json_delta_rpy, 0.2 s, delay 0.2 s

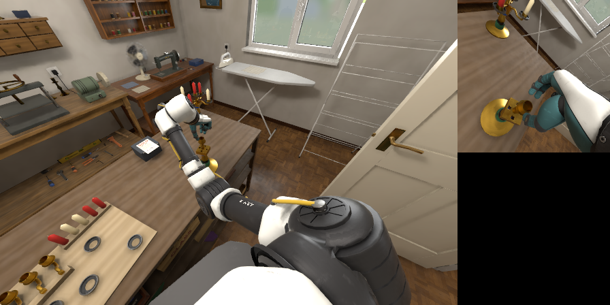R 580 -284 241, 0 0 -100, 53 -85 0, 38, tips 15 20 124, 24 73 125, 6 73 125, -10 41 65, -21 38 59. Base. Head -37 46. Camera 57 -52 696, 55 -42 -72, -61 -79 0

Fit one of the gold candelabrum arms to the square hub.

{"arm": {"position": {"x": -0.2, "y": -0.2, "z": 4.2}}}
